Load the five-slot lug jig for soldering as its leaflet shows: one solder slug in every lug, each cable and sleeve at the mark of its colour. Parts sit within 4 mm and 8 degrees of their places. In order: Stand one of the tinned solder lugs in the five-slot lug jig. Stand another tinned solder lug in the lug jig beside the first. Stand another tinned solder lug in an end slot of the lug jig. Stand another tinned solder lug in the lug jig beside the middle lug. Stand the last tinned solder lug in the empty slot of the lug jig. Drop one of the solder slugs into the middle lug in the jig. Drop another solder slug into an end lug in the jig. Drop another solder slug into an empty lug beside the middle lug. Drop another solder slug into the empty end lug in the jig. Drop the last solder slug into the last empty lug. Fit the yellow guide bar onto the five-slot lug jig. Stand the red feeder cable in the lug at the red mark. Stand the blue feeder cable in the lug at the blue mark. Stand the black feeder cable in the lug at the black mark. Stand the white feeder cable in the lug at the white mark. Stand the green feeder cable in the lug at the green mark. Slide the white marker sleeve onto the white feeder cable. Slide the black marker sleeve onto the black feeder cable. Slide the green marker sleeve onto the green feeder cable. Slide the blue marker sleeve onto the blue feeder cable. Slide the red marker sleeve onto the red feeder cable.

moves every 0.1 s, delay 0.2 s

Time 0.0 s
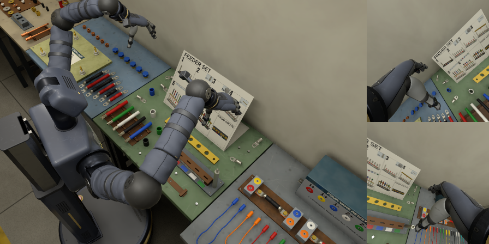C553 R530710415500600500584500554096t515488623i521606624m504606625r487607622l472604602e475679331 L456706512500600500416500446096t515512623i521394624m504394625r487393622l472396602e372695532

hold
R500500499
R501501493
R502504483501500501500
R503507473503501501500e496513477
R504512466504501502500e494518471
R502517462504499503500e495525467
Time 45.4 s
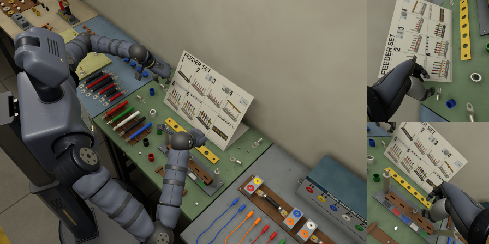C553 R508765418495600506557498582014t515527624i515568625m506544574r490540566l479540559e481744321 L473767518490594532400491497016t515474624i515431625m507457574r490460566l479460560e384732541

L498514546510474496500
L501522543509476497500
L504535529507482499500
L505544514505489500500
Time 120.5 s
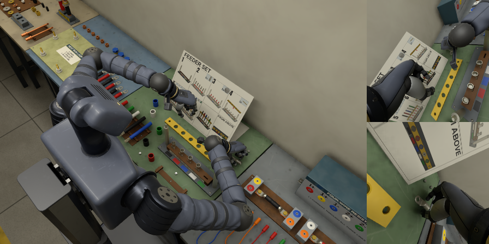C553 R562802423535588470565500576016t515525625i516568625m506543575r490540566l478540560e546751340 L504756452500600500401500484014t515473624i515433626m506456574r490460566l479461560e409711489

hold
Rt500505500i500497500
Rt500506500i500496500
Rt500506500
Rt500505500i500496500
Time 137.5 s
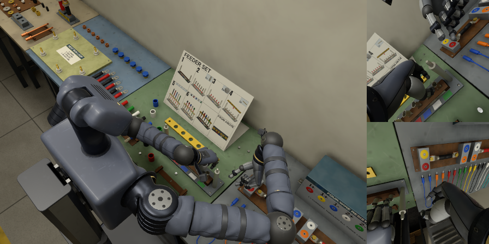C553 R550767381417553485555578470019t515523624i515570625m507543574r490540566l479539560e564711317 L525778400502600502414503448014t515474624i515432626m507457574r490459565l479460559e450760441

hold
hold
hold
Lt500501500i500498500
Lt500509502i500489502
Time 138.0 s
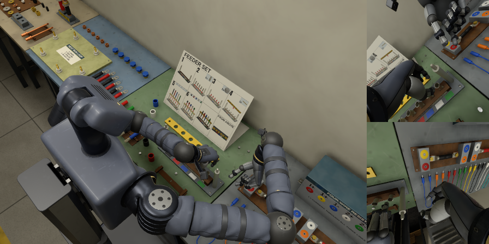C553 R549767381417553485555578470019t515523624i515570625m507543574r490540566l479539560e564711316 L525777400501600503414502448014t515474624i515432626m507457574r490460566l479460559e452757443

Lt500523502i500476501
Lt500532499i500468498
Lt500529497i500474496
hold
hold
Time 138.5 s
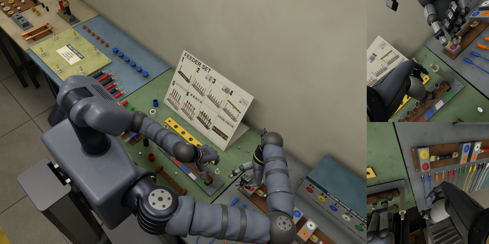C553 R550767381417553485555578470019t515523624i515570625m507543574r490540566l479539560e564711316 L525777400501600502414502448061t515504625i515400625m507456574r490460566l479460559e452757443

hold
hold
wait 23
L497500501500504501500t500495501i500511501
L493501502500509502500t500489501i500517498
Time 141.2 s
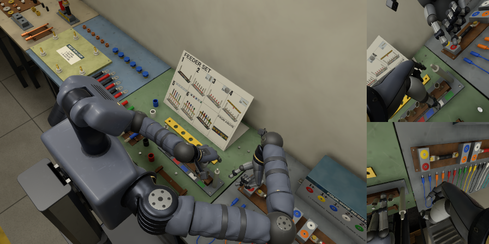C553 R550767381417553485555578470019t515523624i515570625m507543574r490540566l479539560e564711316 L525777400501600502414502448072t515512623i515395624m507456574r490460566l479460559e452757443

L488502503500514504500t500486501i500515496
L485503504501518507500t500488498i501514486
L483504504501523509500t500489492i501512485
L482505504500526509500t501487483i502511489
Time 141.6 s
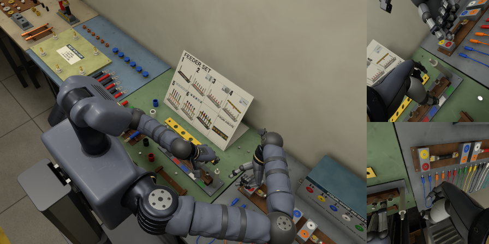C553 R549767381417553485555578470019t515523624i515570625m507543574r490540566l479539560e564711316 L521778401496600504406497466047t515498624i515415619m507456574r490460566l479460559e449756448

L482505505500528509500i501510496
L482504504501529509500t501489490e490487522
L481505504501529507500t501490496i501505499
L481506504500529505500t501490499i501505500
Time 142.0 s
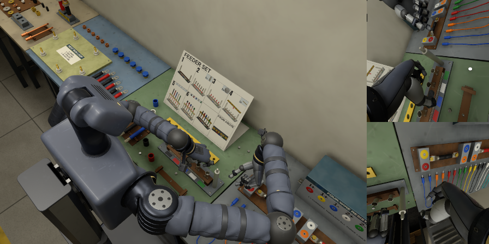C553 R549767381417553485555578470019t515523624i515570625m507543574r490540566l479539560e564711316 L512780403484598509402484506026t516484608i517429608m507456574r490460566l479460559e444752457

L479507504499530503500t499499499i500502499
L478508505498530500500t499501499i500504499m500500498r500500499l500500499
L477511506496529496500t500499500i500501500m499500500r500500501l500501501
L477513506495529493500t501497500r500500501
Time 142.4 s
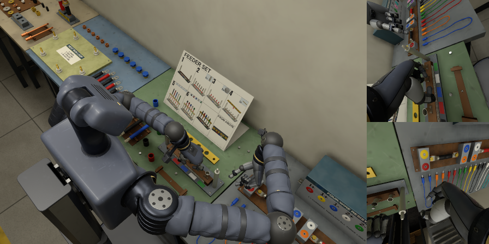C553 R550767381417553485555578470019t515523624i515570625m507543574r490540566l479539560e564711316 L504783405486598515415480548017t516477606i517433607m507456574r490460566l479460559e436749466

L478515506495527491500t501496501m500500501
L481518505495524490500t500499500i500501500
L486522504495521492500t500497499i500504499m500500499r500500498l501499498
L491523503496517494500t500500499i500501500m500500501r500500499l501500500
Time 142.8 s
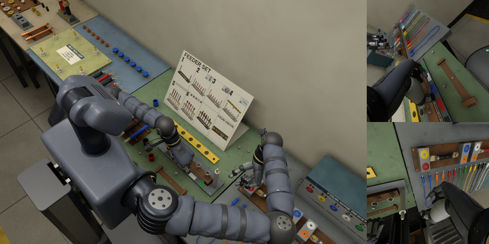C553 R549767381417553485555578470019t515523624i515570625m507543574r490540566l479539560e564711317 L494791407506599509442496581013t517474607i518435608m506457574r490460566l478461560e419748472

L496522501498510497500t500497499i500502499m500500499r500500499l500500499
L499518500t501499501i500498501m500500501r500500501l500500501
L500510500
Lt500500501
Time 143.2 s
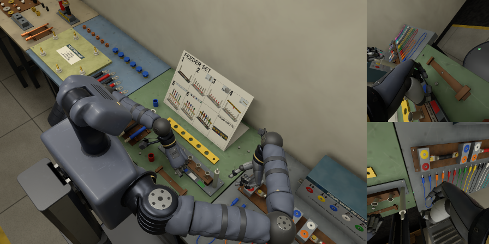C553 R550767381417553485555578470019t515523624i515570625m507543574r490540566l479539560e564711317 L493798408511599506452500588010t517471606i518436607m506457574r490460565l479461559e414749472

hold
hold
L500504500
L500509500
L500513500
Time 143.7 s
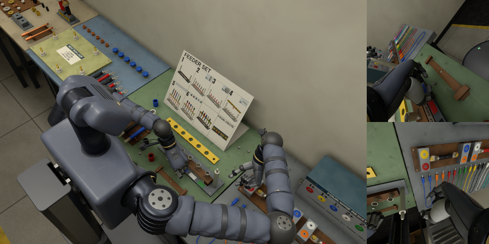C553 R550767381417553485555578470019t515523624i515570625m507543574r490540566l479539560e564711317 L493800408511599506452500588011t517471607i518434608m506457574r490460566l479461560e413749472

L500514500
L500513500
L500510500
L500508500
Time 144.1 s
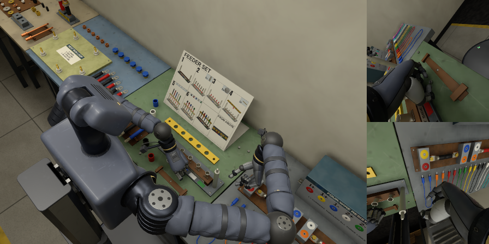C553 R549767381417553485555578470019t515523624i515570625m507543574r490540566l479539560e564711317 L493806408510599506452500588011t517471607i518434608m506457574r490460566l479461560e413751471

L500505500
L500503500
L499502501
hold
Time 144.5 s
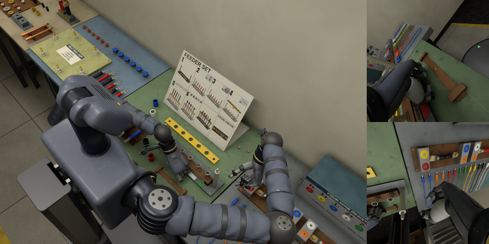C553 R549767381417553485555578470019t515523624i515570625m507543574r490540566l479539560e564711317 L493808408511599506452500588011t517471607i518435607m506457574r490460566l479461560e413752470

Lt500501500i499499501
Lt500496500i500503501
Lt500495500i500504501
hold
Li500505501
hold
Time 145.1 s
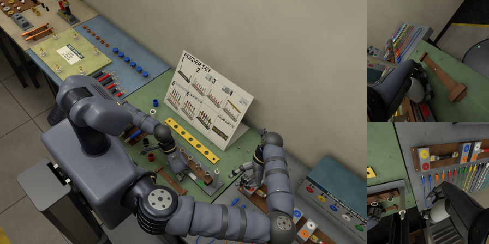C553 R549767381417553485555578470019t515523624i515570625m507543574r490540566l479539560e564711317 L493808408511599506452500588005t517467607i518438607m506457574r490460566l479461560e413752470

Lt500499500i500505501
Lt500498500i500505500
Lt500499500i500503500
Lt500500498i500501499m500500499r500500499l500500499
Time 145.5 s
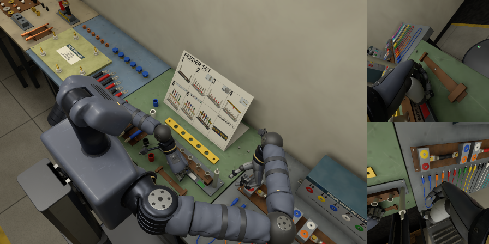C553 R549767381417553485555578470019t515523624i515570625m507543574r490540566l479539560e564711316 L493807408511599505452500588002t517466607i518442608m506457574r490460566l479461560e413752470

Lt501498497i501503498m500500497r500500497l501500497
Lt501498498
L499498501t501497499m500500497r500500497l501500497
L499494501m500500497r500500497l500500498
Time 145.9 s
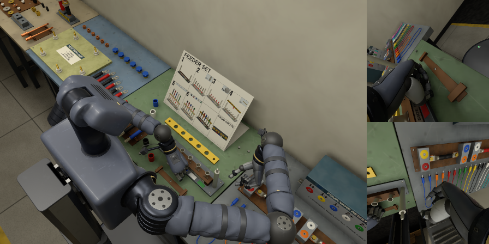C553 R550767381417553485555578470019t515523624i515570625m507543574r490540566l479539560e564711317 L493808408511599506452500588001t518466605i519442607m506457572r490460564l479461557e413752470

L500490500i500503499m500500497l500500498
L501486500500498499500t500497499m500500497r500500497l500499498
L502477502500493500500m500500497l501499498
L504468504500487500500
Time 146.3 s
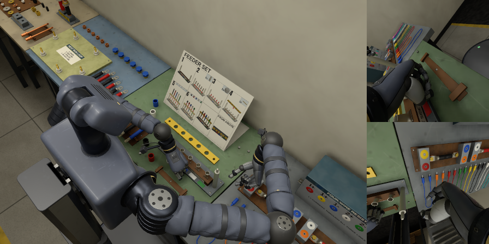C553 R550767381417553485555578470019t515523624i515570625m507543574r490540566l479539560e564711317 L493804408511599506451500587001t518466606i519443607m506457568r490460561l479461555e412751471

L509465508500480500500i500504499m500500497r500499498l500499498
L514466511500474500500
L517469513500471500500
L518472515500471500500m500499499r500498499
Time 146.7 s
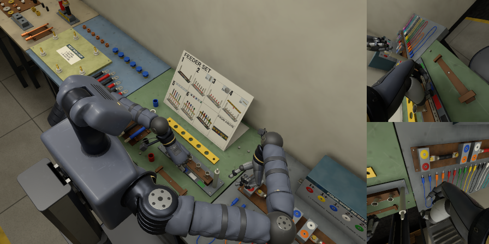C553 R549767381417553485555578470019t515523624i515570625m507543574r490540566l479539560e564711317 L498788412508599509425500566001t517466606i518443608m506456565r490459558l479459552e413750472

L519476516500472500500
L519482516500474500500
L516496514500478500500
L512509510500483501500
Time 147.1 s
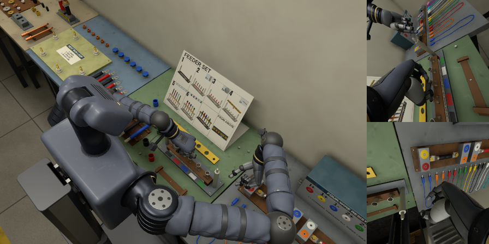C553 R549767381417553485555578470019t515523624i515570625m507543574r490540566l479539560e564711317 L505779418505599511406500535001t517466606i518443608m506456564r490458557l479459552e418752469

L507515506500490500500e502506495
L502515502
L499510501
L499504500
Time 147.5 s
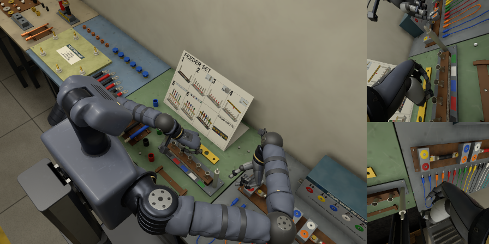C553 R550767381417553485555578470019t515523624i515570625m507543574r490540566l479539560e564711316 L508784421502599511402500519002t517466606i518443608m506456564r490458557l479459552e420755467

hold
hold
L501503497
L501506494
L501509495
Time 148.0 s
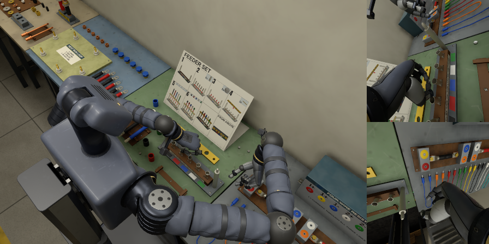C553 R550767381417553485555578470019t515523624i515570625m507543574r490540566l479539560e564711316 L508785421503599512402500520002t517466606i518443608m506456564r490458557l479459552e419755466

L500509497
L500507499
L500505500
L500503500
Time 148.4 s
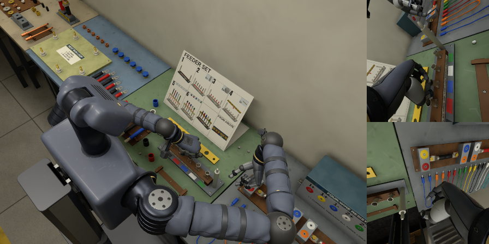C553 R550767381417553485555578470019t515523624i515570625m507543574r490540566l479539560e564711316 L508789419503599512402500520002t517466606i518443608m506456564r490458557l479459552e419757465

hold
hold
Lt500498499
Lt500499500i500501500
